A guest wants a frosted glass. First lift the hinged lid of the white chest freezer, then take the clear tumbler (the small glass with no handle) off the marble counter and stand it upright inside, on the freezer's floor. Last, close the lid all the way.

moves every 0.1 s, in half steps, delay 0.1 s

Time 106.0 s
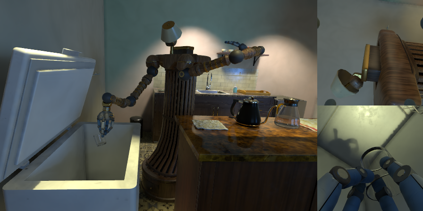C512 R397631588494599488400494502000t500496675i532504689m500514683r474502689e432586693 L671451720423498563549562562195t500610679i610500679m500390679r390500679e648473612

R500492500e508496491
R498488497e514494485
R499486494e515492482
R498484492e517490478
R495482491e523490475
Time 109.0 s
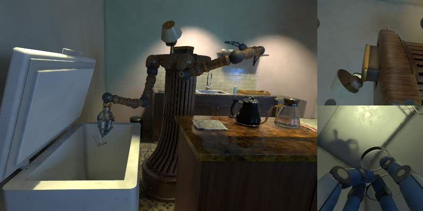C512 R398631588494599487400494502000t500496675i532504689m500514683r474502689e469581674 L671451720423498563549562562195t500610679i610500679m500390679r390500679e647472612

Re535468473
Re533468474
Re532466472
Re531462473
Re529458474
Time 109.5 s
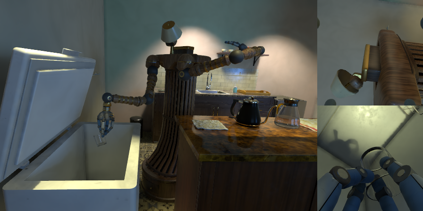C512 R398631588494599487400494502000t500496675i532504689m500514683r474502689e478572667 L671451720423498563549562562195t500610679i610500679m500390679r390500679e647472612

Re526456473
Re526454473
Re522452474
Re518450476
Re516448477
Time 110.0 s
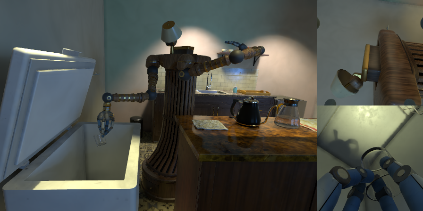C512 R398631588494599487400494502000t500496675i532504689m500514683r474502689e485559660 L671451720423498563549562562195t500610679i610500679m500390679r390500679e647472612

Re514446476
Re510444478
Re507442480
R499496503e502442480
Re499442482
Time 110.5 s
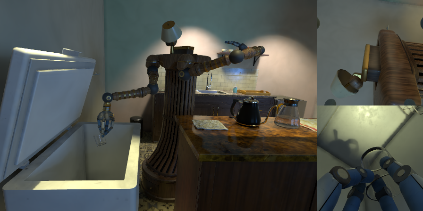C512 R398632588494599487400494502000t500496675i532504689m500514683r474502689e487543654 L671451720423498563549562562195t500610679i610500679m500390679r390500679e647472612

Re495442484
Re492440486
Re489442488
Re488444491
Re484446493
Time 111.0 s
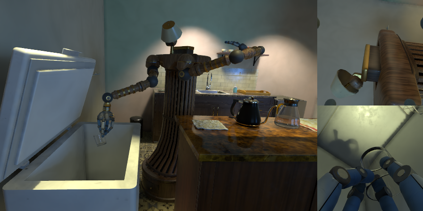C512 R398631588494599487400494502000t500496675i532504689m500514683r474502689e484527650 L671451720423498563549562562195t500610679i610500679m500390679r390500679e647472612

Re477448492
Re474446494
Re473448497
Re471450498
Re469456502 Le502502499
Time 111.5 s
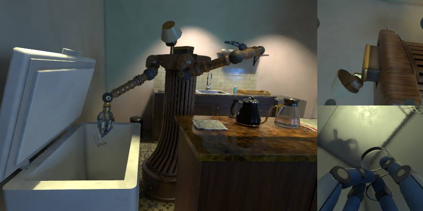C512 R397631588494599488400494502000t500496675i532504689m500514683r474502689e477512649 L671451720423498563549562562195t500610679i610500679m500390679r390500679e647472612

Re469462502
Re480476502
hold
R501496502
hold
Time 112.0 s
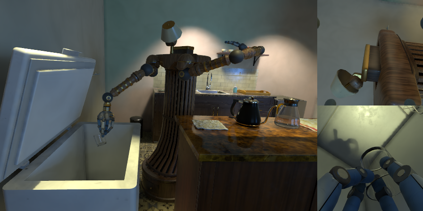C512 R398631588494599488400494502000t500496675i532504689m500514683r474502689e473506650 L671451720423498563549562562195t500610679i610500679m500390679r390500679e648472612

hold
R501504509499504498500
R498510517499510498500e508518498
R496518525498518497500e512528497 Le501506497
R496526530500522496500e512534497
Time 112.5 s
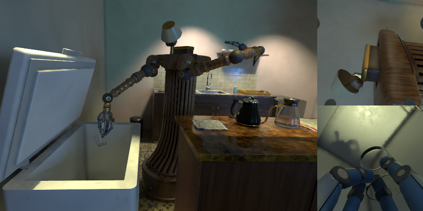C512 R397634591495599488401496509000t500496675i532504689m500514683r474502689e474509649 L671451720423498563549562562195t500610679i610500679m500390679r390500679e648473612

R494534538499528494500e512540500 Le502502499
R495540542499532494500e507534500
R495542547499534494500e507538500
R493542548498534492500e505542501
R493544548498534492500e497532502
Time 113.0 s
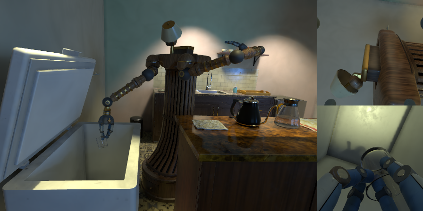C512 R396645602498599488408502538000t500496675i532504689m500514683r474502689e476519649 L671451720423498563549562562195t500610679i610500679m500390679r390500679e648473612

R492542546499534494500
R493546548499534494500
R493552548498536492500e499548505
R495558547498534492500
R495560547499532494500
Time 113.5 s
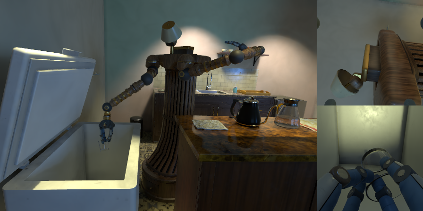C512 R394660614501599487426509566000t500495675i532504689m500514683r474502689e473529651 L671451720423498563549562562195t500610679i610500679m500390679r390500679e648473612

R491560544499532494500e493554511
R491564544499530494500e492562514
R495566542499528494500
R494564538497526495500e488554516
R495562535498524497500e497558518
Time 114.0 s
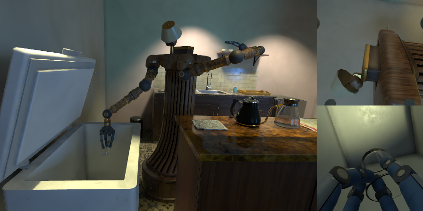C512 R392678625503599486448514584000t500495675i532504689m500514683r474502689e469544654 L671451720423498563549562562195t500610679i610500679m500390679r390500679e648473612

R494556534498522497500e489550518
R494544526498518497500
R497536523499514498500t500502498
R498528517499510498500t500504496
R497524515499508498500t500503496
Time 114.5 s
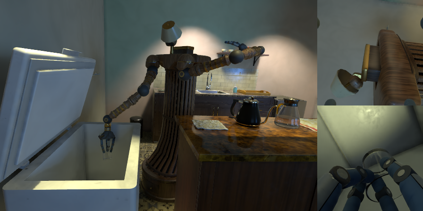C512 R391691632504599484463516591000t500497674i532504689m500514683r474502689e466553658 L671451720423498563549562562195t500610679i610500679m500390679r390500679e648473612

R498518513499508498500t500502496
R499514510500506500500t500503496e504520507
R500508507t500505495
hold
hold
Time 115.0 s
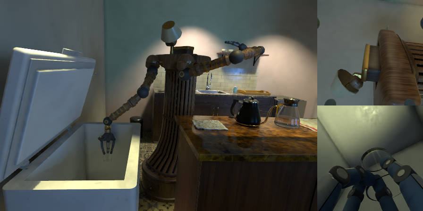C512 R391695634503599484467516593000t500500669i532504689m500515683r474502689e465557660 L671451720423498563549562562195t500610679i610500679m500390679r390500679e648473612

hold
hold
R499498503e483480494
Re466460490
Re457456490
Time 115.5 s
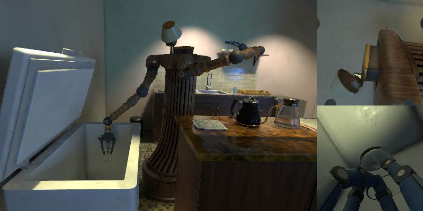C512 R390695634503599484467516593000t500500668i532504689m500515683r474502689e461553659 L671451720423498563549562562195t500610679i610500679m500390679r390500679e648473612

Re457458493
Re454458497
Re453462499
Re453464502
Re458472503
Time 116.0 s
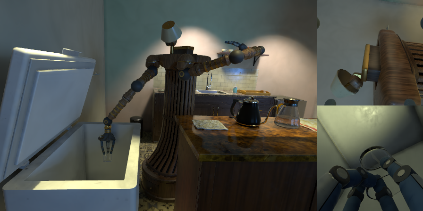C512 R390695634503599484467516593000t500500668i532504689m500515683r474502689e448542658 L671451720423498563549562562195t500610679i610500679m500390679r390500679e648473612

hold
hold
hold
R501496502499502498500
R501500502 L500502504
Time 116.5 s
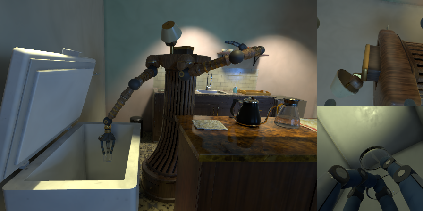C512 R391694634504599484467516593000t500500668i532504689m500515683r474502689e446540659 L671451720423498563549562562195t500610679i610500679m500390679r390500679e648473612

R498506501500500500500e502510499 L499508505e498512497
R499516503e503518498 L500516504e498520497
R501522502e503524498 L502524503e499528498
R501528502e502530499 L500532504e499534498
R501536502e502538499 L500540504e500542496
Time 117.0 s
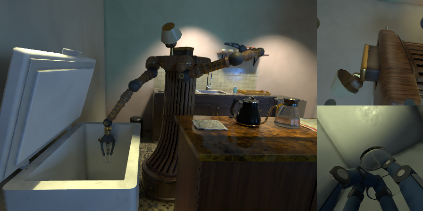C512 R391700633504599484467516593000t500500668i532504689m500515683r474502689e445545659 L671456720423498563549562562195t500610679i610500679m500390679r390500679e648478612

R499544503e501546502 L500544504e500546496
R499550503e502552503 L500550504e500548496
R499546503e503550501 L500548504e500546496
R501538502e502540499 L500542504e498542497
R500536500e502538499 L500538504e499540498
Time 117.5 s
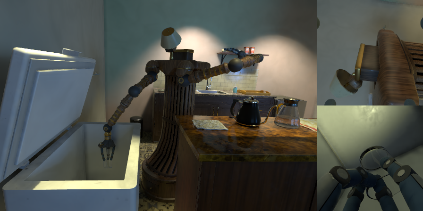C512 R390713634504599484467516593000t500500668i532504689m500515683r474503689e445558659 L671469720423498563549562562195t500610679i610500679m500390679r390500679e648490611

R501538502e502540499 L500538504e499542498
R501538502e502540499 L500540504e499544498
R499540503e502542499 L500542504e499544498
R499540503e502544499 L500544504e498544497
R501538502e503540498 L500540504e499544498
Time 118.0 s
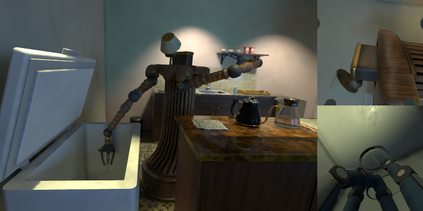C512 R390725634504599484467516593000t500501668i532504689m500515683r474503689e445570659 L671481720423498563549562562195t500610679i610500679m500390679r390500679e648502611

R500538500e503542498 L500540504e499544498
R501542502e502544499 L500544504e499546498
R501544502e502546499 L500544504e500546496
R499540503e502542499 L500542504e500544496
R499536503e502538499 L500538504e499540498
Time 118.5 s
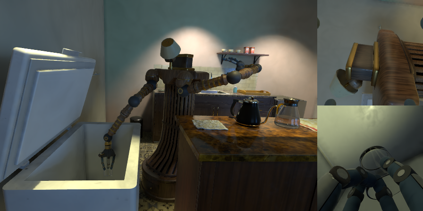C512 R390737634504599484467516593000t500500668i532504689m500515683r474503689e445582659 L671493720423498563549562562195t500610679i610500679m500390679r390500679e648514611

R501538502e502540499 L502540503e499542498
R500540500e502544499 L500542504e500544496
R500538500e502540499 L499540503e500542496
R501534502e502536499 L499538503e499540498
R499536503e502538499 L500538504e499540498
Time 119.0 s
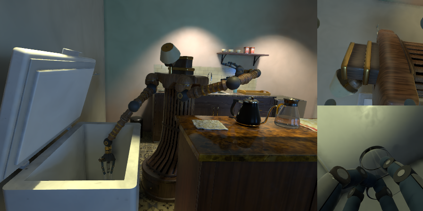C512 R391748634504599484467516593000t500500668i532504689m500515683r474503689e445593659 L671504720423498563549562562195t500610679i610500679m500390679r390500679e648525611

R499538503e502540499 L500540504e499542498
R501538502e503540498 L502540503e499542498
R500538500e503540498 L502540503e499544498
R500538500e502542499 L500540504e499544498
R501540502e502542499 L500542504e499544498
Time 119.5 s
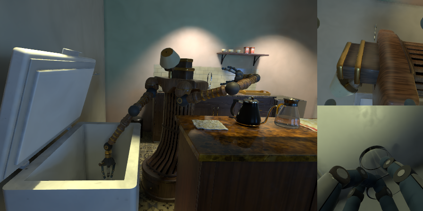C512 R390759634504599484467516593000t500500668i532504689m500515683r474503689e445604659 L671515720423498563549562562195t500610679i610500679m500390679r390500679e648536611

R501542502e502544499 L500544504e498546497
R500542500e502544499 L500544504e500546496
R498538501e502540499 L499540503e498542497
R499530503e502534496 L499534503e497538499
R501524502e502526496 L500526504e498534501
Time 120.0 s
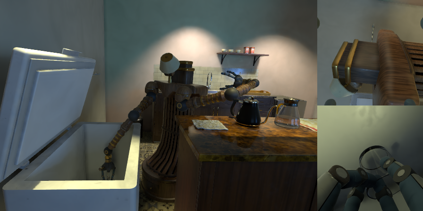C512 R390770634504599484467516593000t500501668i532504689m500515683r474503689e445615659 L671526720423498563549562562195t500610679i610500679m500390679r390500679e648548611

R500516500e502518496 L500516504e500524500
R500508500 L500510504e499512498
Le501506497
L502502503
hold
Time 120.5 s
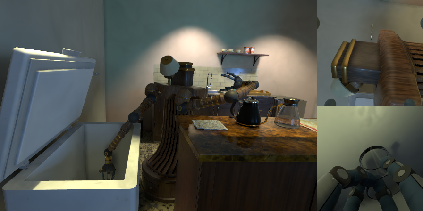C512 R391772633504599484467516593000t500500668i532504689m500515683r474503689e446618659 L671529720423498563549562562195t500610679i610500679m500390679r390500679e648551612

hold
hold
hold
R501500502 L500504504
R501502502
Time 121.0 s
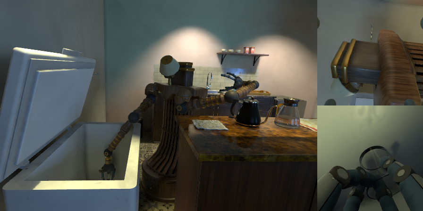C512 R391773634504599484467516593000t500500668i532504689m500515683r474503689e446618659 L671529720423498563549562562195t500610679i610500679m500390679r390500679e648551612

hold
L499502503
hold
hold
hold
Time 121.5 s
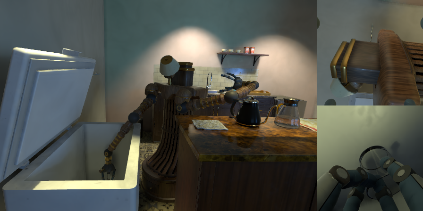C512 R391773634504599484467516593000t500501668i532504689m500515683r474503689e446618659 L671529720423498563549562562195t500610679i610500679m500390679r390500679e648551611

R498500501e502502499 Le499504498
R498502501 L500502504
hold
R501500502t500497506
hold
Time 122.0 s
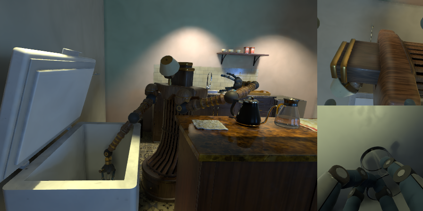C512 R390773634504599484467516593000t500500670i532505689m500515683r474503689e446619659 L671530720423498563549562562195t500610679i610500679m500390679r390500679e648552611

Rt500501500
Rt500500499
Rt500495501
Rt500492502m500508501
Rt500492502m500508501 L499500503
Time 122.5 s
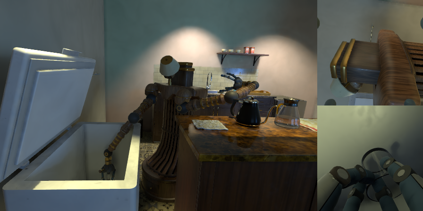C512 R390773633504599484467516593003t500493674i532505689m500516683r474503689e445619659 L671530720423498563549562562195t500610679i610500679m500390679r390500679e648552611

Rt500504496m500508501
Rt500509495m500508501
Rt500509496m500503499
Rt500501502m500506500
Rt500494507m500506500
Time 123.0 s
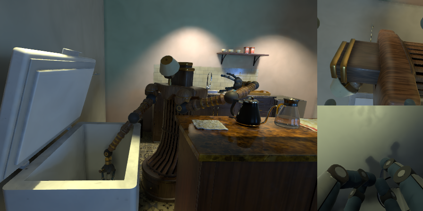C512 R390773633504599484467516593007t500499671i531506689m500526684r475504688e445619659 L671530720423498563549562562195t500610679i610500679m500390679r390500679e648552611

Rt500496505m500506499
Rt500502498
Rt500503497m500501498
Rm500498497
Rt500502498m500497497
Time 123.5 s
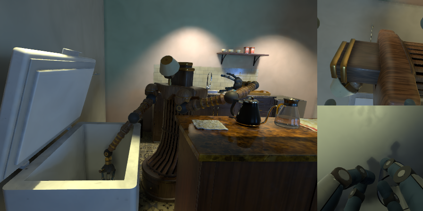C512 R390773633504599484467516593013t500498673i531506689m500530681r475504688e445619659 L671530720423498563549562562195t500610679i610500679m500390679r390500679e648552611

Rm500497498
R501498502 L500498504
R501490502t500501499 L500490504
R501478502e502480499 L502478503e499482498
R500466500t500500499e500468500 L502468503e498466497
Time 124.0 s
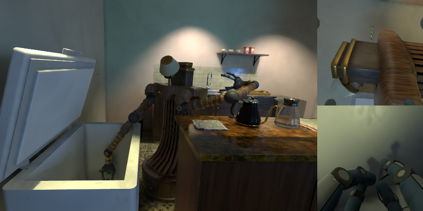C512 R390771634504599484467516593008t500500671i531506689m500527679r475504688e446616659 L671527720423498563549562562195t500610679i610500679m500390679r390500679e648550612

R500458500e500460500 L500460504e498460497
R501452502e503454498 L499454503e499460498
R500448500e505452497 L499450503e499458498
R500452500e503456498 L500452504e499458498
R501458502e502460499 L502458503e499460498
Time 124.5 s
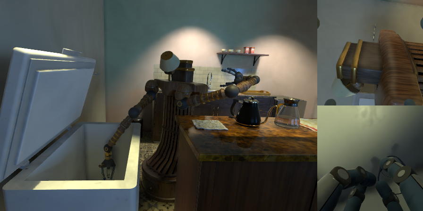C512 R390758634504599484467516593008t500500670i531506689m500527679r475504688e446604658 L671514720423498563549562562195t500610679i610500679m500390679r390500679e648538612

R501458502e502460499 L502460503e499462498
R501460502e500462500 L500462504e501464497
R501460502t500500501e501462502 L500460504e500462496
R499456503e502458499 L500456504e499458498
R498456501t500499501e502460499 L500458504e499460498
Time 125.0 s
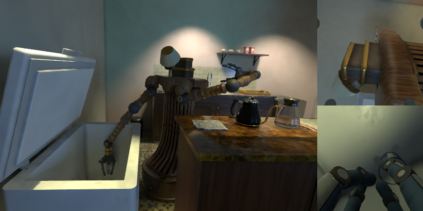C512 R390747634504599484467516593008t500500671i531506689m500527679r475504688e446592658 L671503720423498563549562562195t500610679i610500679m500390679r390500679e648526612

R500458500t500499501e502460499 L500460504e499462498
R501462502t500499501e503464501 L499464503e500464496
R501460502t500499501e503462501 L499462503e500462496
R501458502t500499502e500458500 L502458503e499460498
R500460500t500498502e500460500 L500460504e499462498
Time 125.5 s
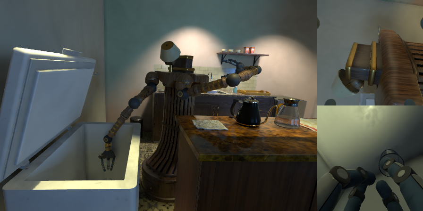C512 R391736633504599484467516593010t500498673i531506689m500527679r475504688e446581658 L671492720423498563549562562195t500610679i610500679m500390679r390500679e648515612

R499462503t500498502e502464499 L500462504e501464497
R499460503e503462501 L500460504e501464497
R501458502e503460501 L500462504e501462497
R500464500e499466503 L500468504e500462496
R500476500e499476503 L502476503e499472494
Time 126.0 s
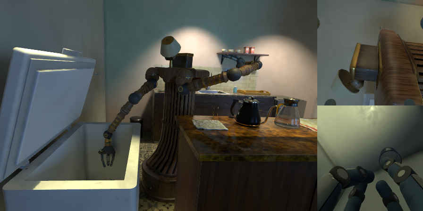C512 R390725634504599484467516593012t500496675i531506689m500527679r475504688e446570659 L671481720423498563549562562195t500610679i610500679m500390679r390500679e648504612

R501486502 L500486504
hold
L499498503
hold
hold
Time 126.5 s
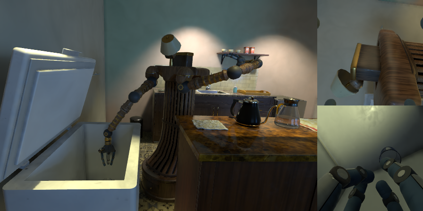C512 R391724634504599484467516593012t500496675i531506689m500527679r475504688e446569659 L671480720423498563549562562195t500610679i610500679m500390679r390500679e648502612

hold
L500498504
R498492501e500494500 L500492504e499492498
R498484501e500486500 L500484504e499484498
R501476502e503478501 L500478504e501480497
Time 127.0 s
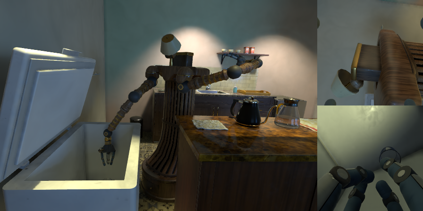C512 R390722633504599484467516593012t500496675i531506689m500527679r475504688e445567659 L671478720423498563549562562195t500610679i610500679m500390679r390500679e648500612

R502470503e503472501 L500474504e501474497
R501464502e502466499 L500466504e499466498
R498458501e502462499 L500460504e499464498
R498452501e503456498 L500452504e499460498
R501446502e505450497 L500446504e500456500
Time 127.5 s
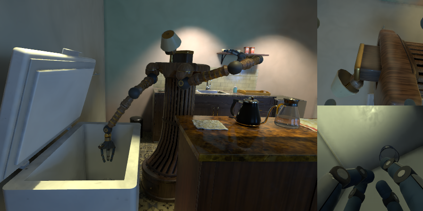C512 R390712633504599484467516593012t500496675i531506689m500527679r475504688e446557659 L671468720423498563549562562195t500610679i610500679m500390679r390500679e648491612

R501450502e503452498 L500450504e499456498
R501454502e502456499 L502456503e499458498
R501458502e502460499 L502460503e499460498
R501458502e503460498 L500460504e499462498
R499460503e502464499 L500462504e501464497
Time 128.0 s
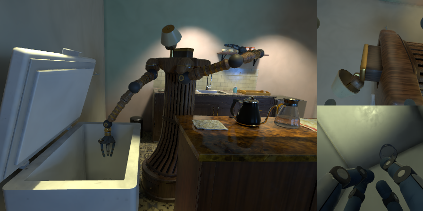C512 R390699633504599484467516593012t500496675i531506689m500527679r475504688e446544658 L671455720423498563549562562195t500610679i610500679m500390679r390500679e647478612

R499460503e503462501 L500460504e501464497
R501458502e502460499 L500458504e499460498
R501462502e502464499 L500462504e498464497
R499464503e503466501 L500464504e500466496
R499458503e502460499 L500460504e501462497
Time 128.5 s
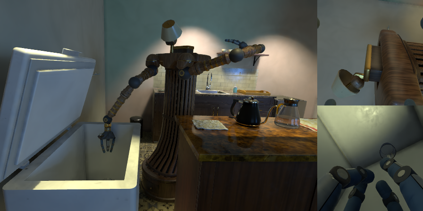C512 R390689634504599484467516593012t500496675i531506689m500527679r475504688e446534658 L671445720423498563549562562195t500610679i610500679m500390679r390500679e648468612

R501456502e502458499 L500460504e499460498
R501460502e502462499 L501462506e499464498
R501462502e502464499 L501462506e501466497
R501460502e502462499 L500460504e500464496
R499456503e502458499 L500458504e498460497
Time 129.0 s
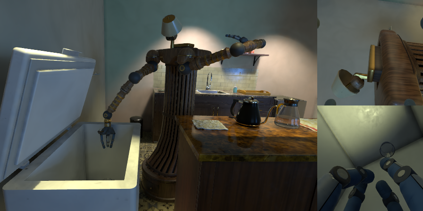C512 R391677633504599484467516593012t500496675i531506689m500527679r475504688e446523658 L671434720423498563549562562195t500610679i610500679m500390679r390500679e648457612

R499458503e502460499 L500458504e498460497
R501460502e503462501 L500460504e498462497
R501458502e503460501 L500460504e500462496
R501454502e502458499 L500458504e499460498
R499458503e502460499 L500460504e499462498
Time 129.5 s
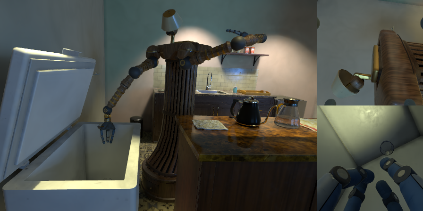C512 R390666633504599484467516593012t500496675i531506689m500527679r475504688e446511658 L671422720423498563549562562195t500610679i610500679m500390679r390500679e648445612

R499462503e503466501 L500462504e499466498
R499462503e503464501 L500462504e501464497
R501456502e502458499 L500456504e499460498
R501456502e503458498 L501458506e499462498
R501460502e503462498 L501462506e499464498
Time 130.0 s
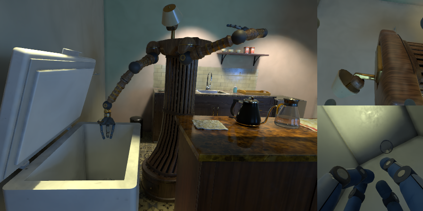C512 R390655633504599484467516593012t500496675i531506689m500527679r475504688e446500658 L671411720423498563549562562195t500610679i610500679m500390679r390500679e648434612

R500462504e503466501 L500464504e500466496
R499460503e503462501 L500460504e500462496
R501456502e502458499 L500456504e498458497
R501458502e502460499 L499460505e499460498
R499460503e502462499 L500462507e499464498
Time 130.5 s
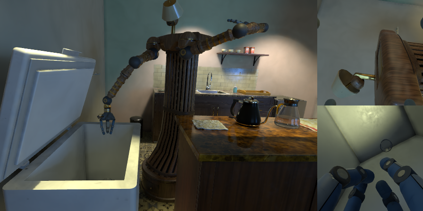C512 R390644633504599484467516593012t500496675i531506689m500527679r475504688e446489658 L671400720423498563549562562195t500610679i610500679m500390679r390500679e647423612

R499462503e502464499 L501464506e501466497
R501468502e501468502 L500468504e500468496
R502476503e500476504 L500476504e499472494
R500484504e501484502 L500484504e500482496
R499488503 L500492504
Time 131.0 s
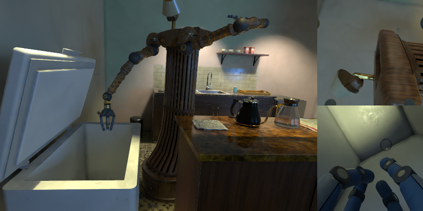C512 R391637633504599484467516593012t500496675i531506689m500527679r475504688e445482659 L671393720423498563549562562195t500610679i610500679m500390679r390500679e648415612

R499494503
hold
hold
R503486498e519500493
R508472493501498502500e545496486
